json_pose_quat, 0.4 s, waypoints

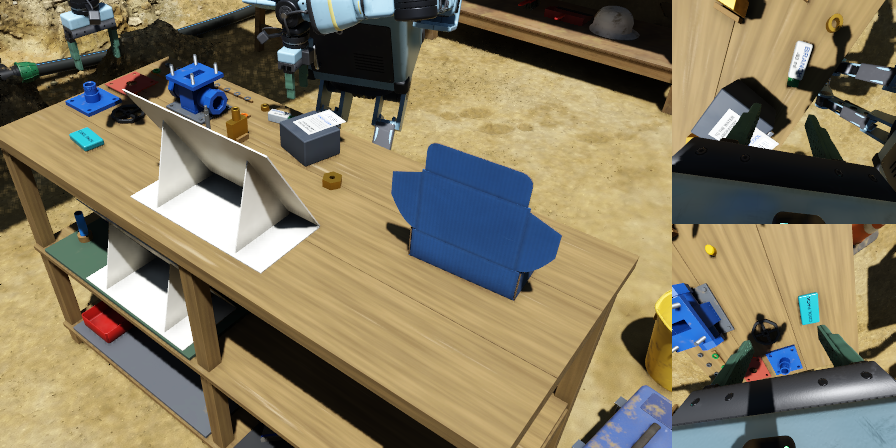R 543 -503 224, -1 0 -100, 89 -46 -1, 90. L 349 -55 124, 0 1 -100, -100 10 0, 62. Base. Camera 1789 519 924, -74 -24 -63, -31 95 1
{"right": {"position": [0.543, -0.503, 0.224], "rotation": [0.002, -0.855, -0.519, 0.004], "gripper": 0.090}, "left": {"position": [0.349, -0.055, 0.124], "rotation": [0.002, -0.672, 0.741, 0.003], "gripper": 0.062}, "base": [0.000, 0.000, 0.000]}

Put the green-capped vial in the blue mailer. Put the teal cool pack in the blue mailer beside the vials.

{"right": {"position": [0.544, -0.502, 0.224], "rotation": [0.002, -0.855, -0.519, 0.005]}, "left": {"position": [0.350, -0.054, 0.123]}, "base": [-0.010, -0.035, -0.008]}
